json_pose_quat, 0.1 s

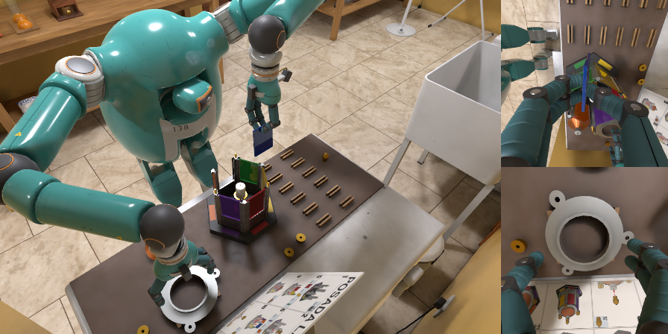R 536 -286 88, -1 1 -100, 0 100 1, 104, tips 0 -61 145, 12 60 147, -12 60 147. L 399 57 255, 0 0 -100, 100 -1 0, 0, tips 0 8 144, 12 -7 146, -12 -7 146. Base. Camera 847 -362 777, -51 44 -74, 65 76 0
{"right": {"position": [0.536, -0.286, 0.088], "rotation": [0.004, -0.001, -1.000, -0.006], "gripper": 0.104, "thumb": [0.000, -0.061, 0.145], "index": [0.012, 0.060, 0.147], "middle": [-0.012, 0.060, 0.147]}, "left": {"position": [0.399, 0.057, 0.255], "rotation": [0.000, -0.712, -0.702, 0.002], "gripper": 0.000, "thumb": [0.000, 0.008, 0.144], "index": [0.012, -0.007, 0.146], "middle": [-0.012, -0.007, 0.146]}, "base": [0.000, 0.000, 0.000]}

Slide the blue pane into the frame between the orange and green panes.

{"right": {"position": [0.535, -0.286, 0.087], "thumb": [0.000, -0.061, 0.146]}, "left": {"position": [0.379, 0.004, 0.268], "rotation": [-0.001, -0.713, -0.702, 0.004], "thumb": [0.000, -0.019, 0.127], "index": [0.012, 0.015, 0.134], "middle": [-0.012, 0.016, 0.133]}}
